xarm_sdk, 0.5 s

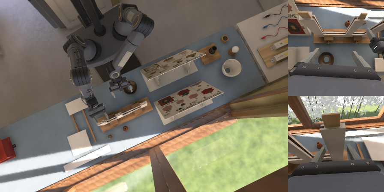R 531 -340 129, 85 -14 -50, -16 -99 0, 72. L 452 -111 211, 45 -11 -89, -24 -97 0, 110. Base. Camera 704 -101 1520, -12 7 -99, 56 83 0
right.set_servo_cartesian([531.0, -339.7, 128.7, -180.0, -59.9, -9.2])
right.set_gripper_position(554)
left.set_servo_cartesian([452.3, -111.2, 211.0, 179.9, -27.6, -14.1])
left.set_gripper_position(849)
base.move(0.0, 0.0, 0.0)

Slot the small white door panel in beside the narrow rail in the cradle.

right.set_servo_cartesian([507.6, -335.4, 145.0, -180.2, -60.0, -9.1])
left.set_servo_cartesian([432.4, -147.4, 194.2, 170.1, -22.4, -2.3])
